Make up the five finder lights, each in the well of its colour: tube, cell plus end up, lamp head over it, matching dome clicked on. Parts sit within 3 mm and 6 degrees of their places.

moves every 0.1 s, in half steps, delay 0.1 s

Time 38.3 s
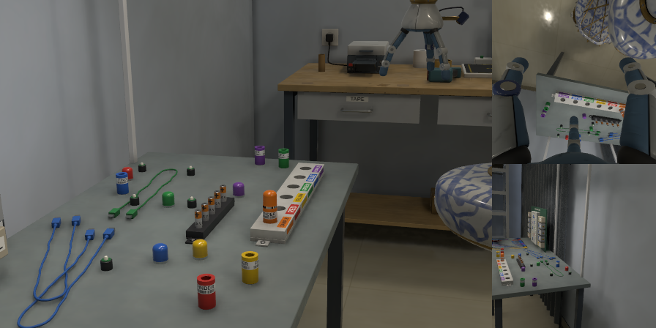C516 R593552623499600500447500415142t500418647i571541647m429541647e642470562

hold
R505500526500506500500t500506500i495497500m505497500
R514500566500516500500t500512500i490494500m510494500
R518500594500522500500t500511500i490494500m510494500
R520500599501524498500t500509499i491495499m509495499
R520500599503524499500t500506500i491495500m509495500
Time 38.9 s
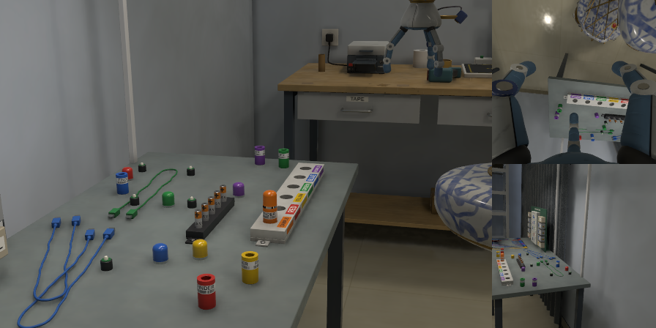C516 R595552637499600499438499422123t500430647i560535647m440535647e635470567

R519502601503524499500t500505500i490495500m510495500
R517502576503518499500t500506500i490494500m510494500
R509500536t500507500i490494500m510494500
R504498506502502501500t500508500i490494500m510494500
Rt500508500i490494500m510494500
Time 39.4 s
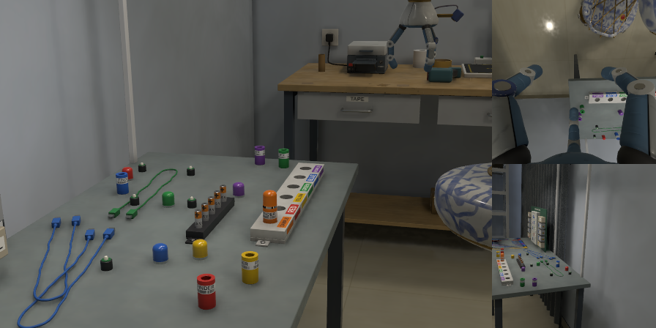C516 R599552655500600500427500432095t500440647i546527647m454527647e622473579

Rt500508500i490494500m510494500
R498500499t500508500i490494500m510494500
Rt500508500i489494500m511494500
Rt500510500i495497500m505497500
Rt500512500i495497500m505497500 B504502504
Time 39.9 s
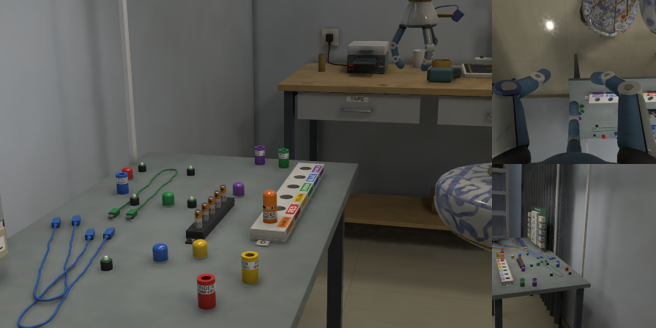C516 R599552654500600500427500432063t500453647i531518647m469518647e622473579

Rt500512500 B512506511
Rt500504499i493496498m507496498 B521510519
Rt500516495i478487491m522488491 B529514525
Rt500504500i501500500m499500500 B535518531
Rt500510498i492496497m508495497 B540521536
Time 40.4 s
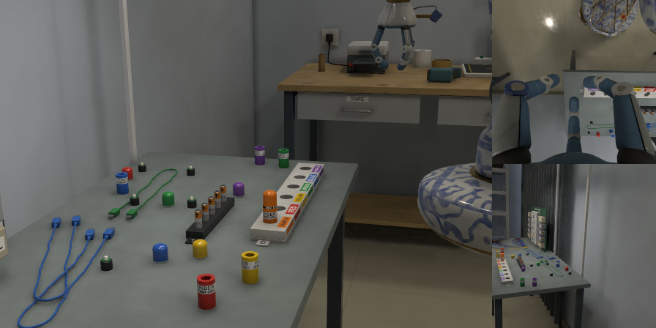C516 R582552652500600500431500428030t500471644i517510643m483510643e613473579

Rt500496502i511507504m489506504 B543522539
B544522540
B543522539
Rt500498501 B541521537
B536519533
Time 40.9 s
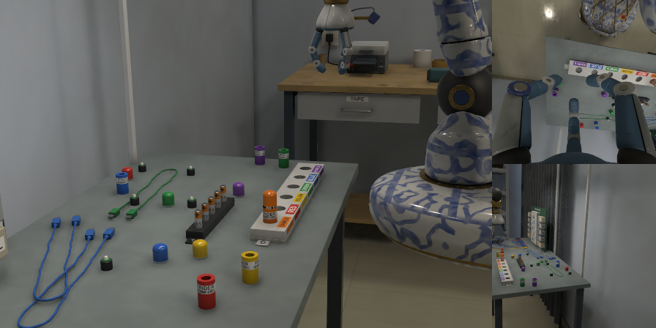C516 R543552643500600500442500419046t500469646i527516646m474515646e584473575

B531516529
B524512522
B517508515
B508504507
hold
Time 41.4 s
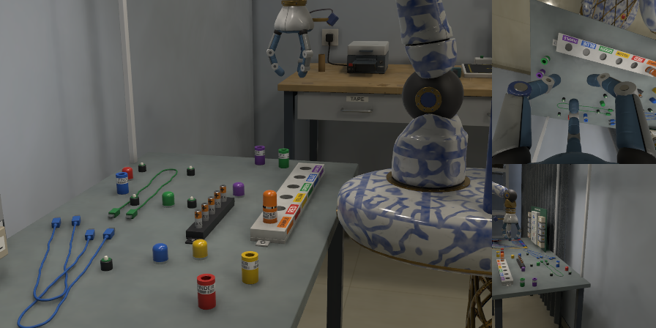C516 R521552635500600500449500414047t500468647i527516647m473515647e566473570

hold
hold
hold
hold
R497490523
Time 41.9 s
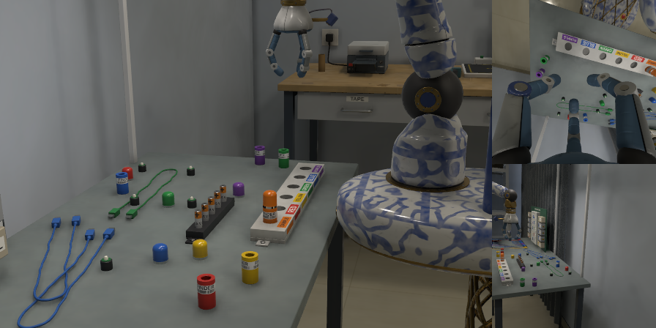C516 R521552635500600500449500414047t500468647i527516647m473515647e565473570

R493482549500502500500
R487486575
R486496587500502500500
R487522590500504500500
R489548580
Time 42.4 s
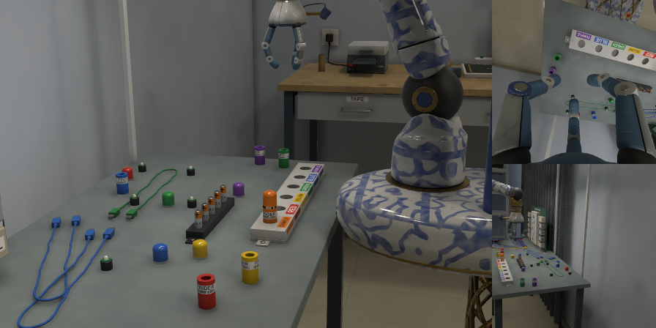C516 R518549652500600499448499415047t500468647i527516647m473515647e556477578

R492570562502502501500
R493586543502504501500
R495596528
R497598518502504501500
R499600513e472528521
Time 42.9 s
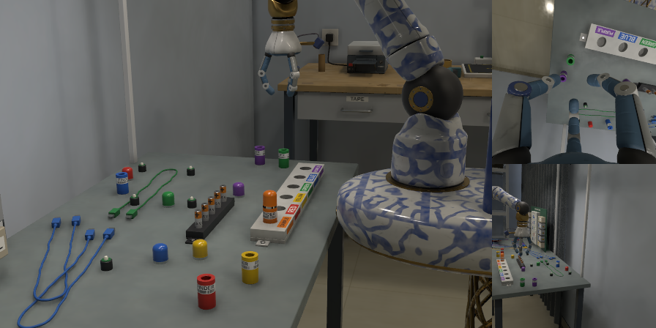C516 R516570665500600499445499416047t500468647i527516647m473515647e545487592

R501598509502502501500
R500596506502504501500
R501590503
R500578500
R500562500
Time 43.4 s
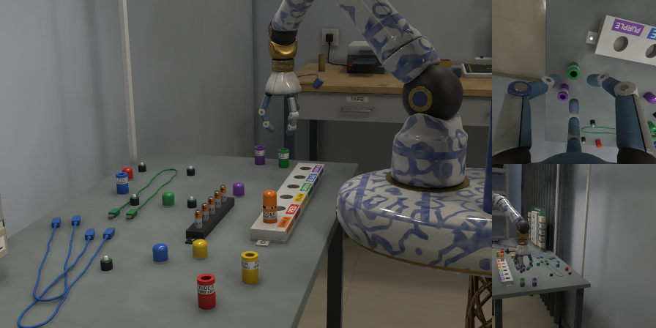C516 R516596667500600499443499418047t500468647i527516647m473515647e539495599

R500534500500502500500
hold
hold
hold
hold
R500522500t500503500i498498500m502499500
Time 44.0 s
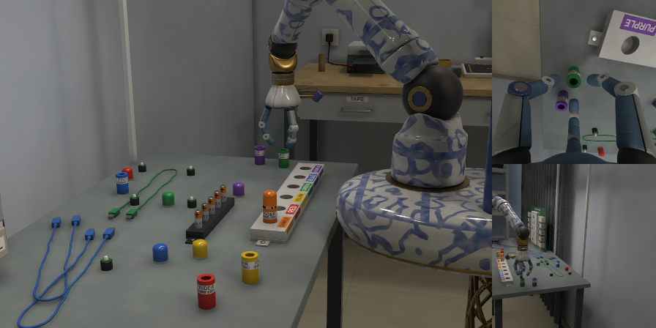C516 R516602667500600499442499419047t500468647i527516647m473515647e537498601

R500542500t500509500i493496500m507496500
R499542502t500512500i490494500m510494500
R498528499t500503499i496498499m504498499
R498512499502500501500t500507497i490494496m510495496
Rt500503500i497498500m503498500
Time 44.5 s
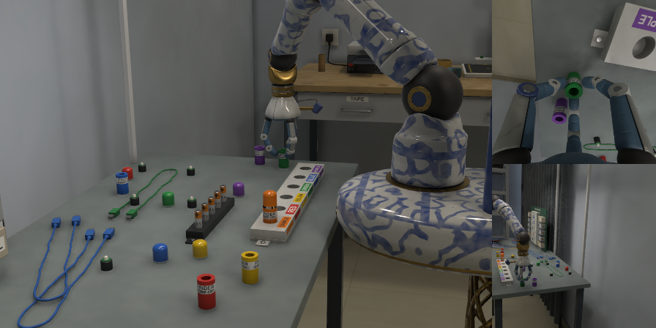C516 R516610667500600499442499419029t500477646i520511646m480511646e536501604

Rt500504499i496498499m504498499
R500500500t500507497i491495496m509495496
Rt500512495i485492492m515491492
R501496498t500511495
R500474494i487492493m513492493e498488484
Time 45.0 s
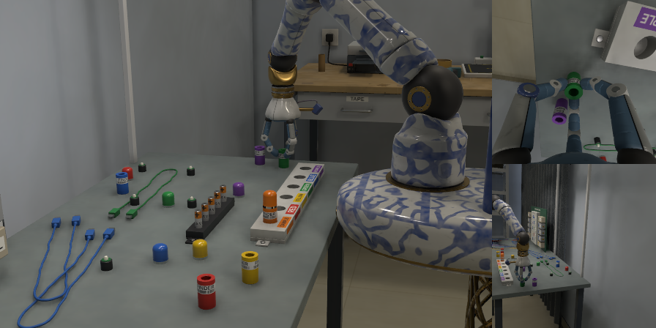C516 R516610667500600500442500419022t500481645i516510645m484510645e535501604

R500450485500502500500
R500438457500506500500
R502440427500508500500
R504454406500508500500
R504472396499508497500
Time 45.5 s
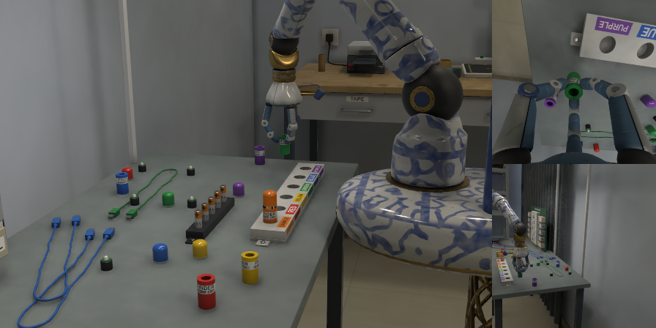C516 R516597656499600501439500421022t500481645i516509645m484510645e538492594

R503486391499508497500
R503494387498508499500
R503498387498508499500
R504500389498508499500
R502502389498508499500
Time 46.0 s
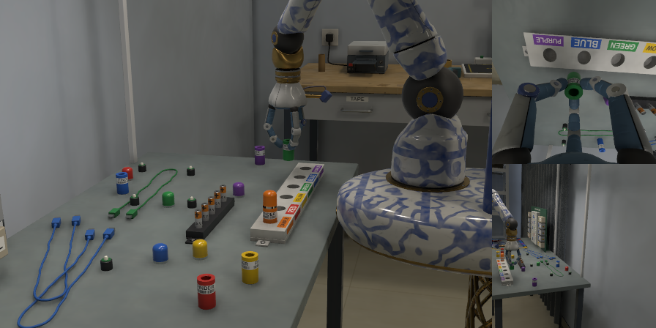C516 R517595627500600501433501426022t500481645i516509645m484510645e547480576

R502506395498508499500
R502514416498506499500
R503518445498504499500
R500514474
hold
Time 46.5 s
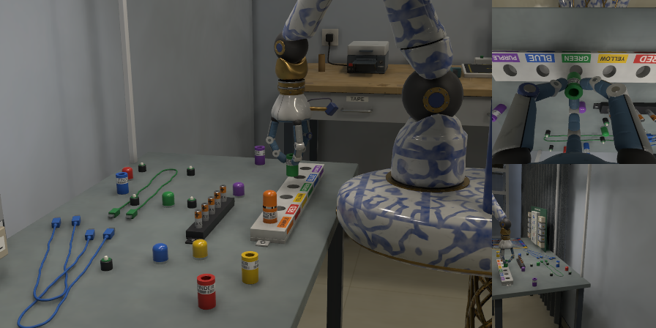C516 R519598605500600500429501430022t500481645i516509645m484510645e555475566

R500500500
hold
hold
R503518499i486493493
R505536498e468512504
R504536500
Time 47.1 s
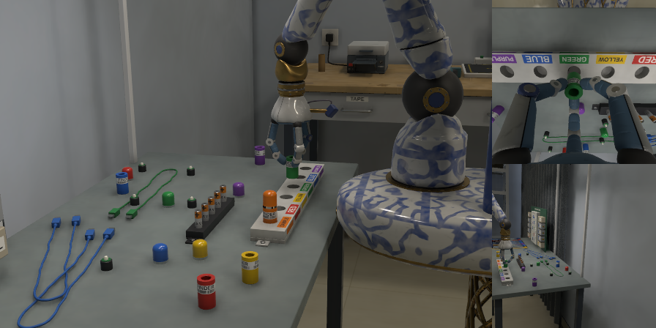C516 R519600605500600500429500429022t500481645i516509645m484510645e553476566

R502526501
R500524500
R500528500
R500520500
hold
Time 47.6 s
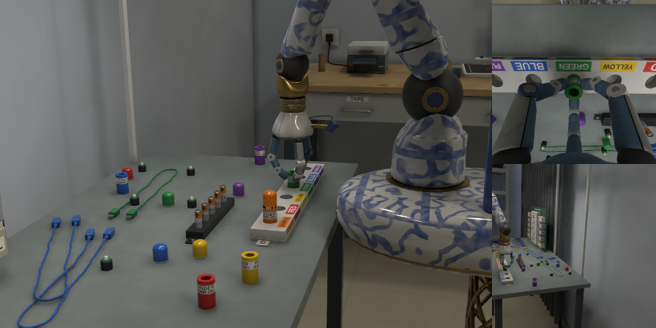C516 R519608605501600500429500430022t500481645i516510645m484510645e546479568

hold
R500500500t500505498i493496497m507496497
Rt500501500i499500500m501500500
Rt500499500i501500500m499500500
Rt500498500i501501500m499501500
Rt500498500i502501500m498501500
Rt500497500i502501500m498501500
Rt500495500i505503500m495503500
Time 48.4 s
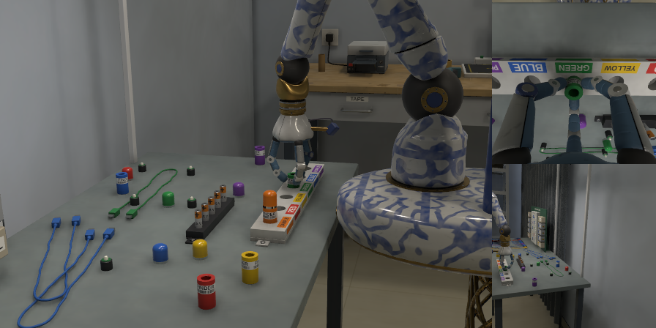C516 R519609605500600500429500430027t500478646i518511646m482511645e546479569

R500496500t500495501i505503501m495503501
R500480500
R497462497t500498501i503501501m497501501
R477452482
R452450463t500499500
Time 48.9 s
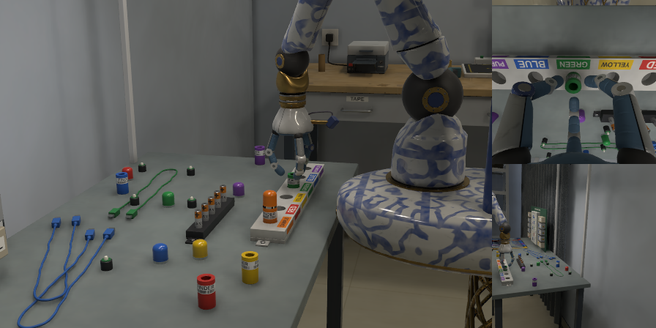C516 R519604604500600500429500430039t500472647i524514646m476514646e549477567

R431464448
R420480437
R413492432
R413496432499500502500
R413500432
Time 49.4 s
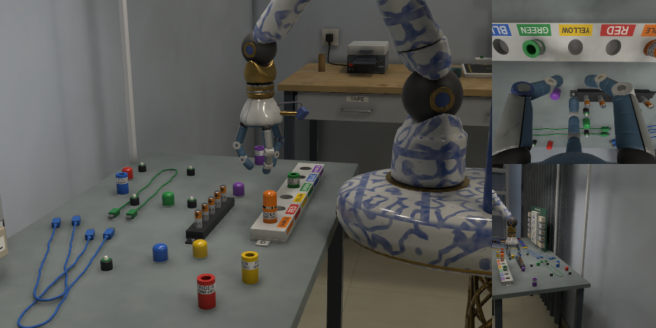C516 R499597589501600500429501430040t500472647i524514647m476514647e548477559

R413504432e456524465
R413508432e452528463
R418512436e453530468
R440522452
R463528470
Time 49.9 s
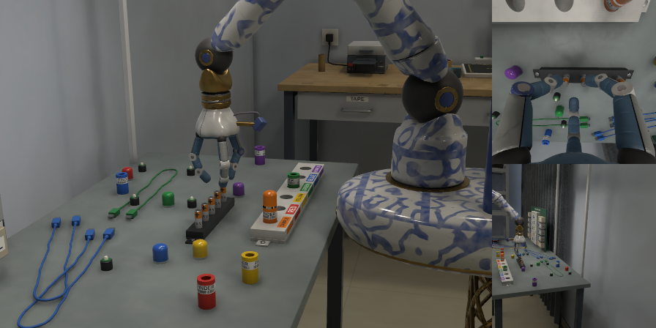C516 R477598572501600500429501430040t500472647i524514647m476514647e536484551

R482518486
hold
hold
R501500503
hold
